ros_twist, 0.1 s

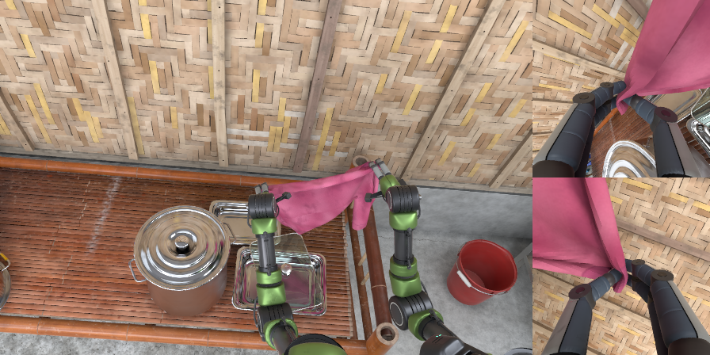R 770 -13 624, 94 26 -23, 10 44 89, 0, tips 0 -4 145, 12 4 146, -12 4 148. L 768 334 449, 88 12 -46, -36 -47 -81, 0, tips 0 8 145, 12 -2 147, -12 -4 147. Camera -176 384 1783, 60 -3 -80, 4 -100 7

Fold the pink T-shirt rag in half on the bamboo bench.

right_twist: {linear: {x: 0.011, y: -0.026, z: -0.098}, angular: {x: 0.35, y: 0.19, z: -0.13}}
right_gripper: {position: 0.000}
right_thumb: {thumb_x: 0.000, thumb_y: 0.000, thumb_z: 0.000}
right_index: {index_x: 0.000, index_y: 0.000, index_z: 0.000}
right_middle: {middle_x: 0.000, middle_y: 0.000, middle_z: 0.000}
left_twist: {linear: {x: 0.029, y: 0.042, z: 0.072}, angular: {x: 0.42, y: -0.10, z: -0.44}}
left_gripper: {position: 0.000}
left_thumb: {thumb_x: 0.000, thumb_y: 0.000, thumb_z: 0.000}
left_index: {index_x: 0.000, index_y: 0.000, index_z: 0.000}
left_middle: {middle_x: 0.000, middle_y: 0.000, middle_z: 0.000}
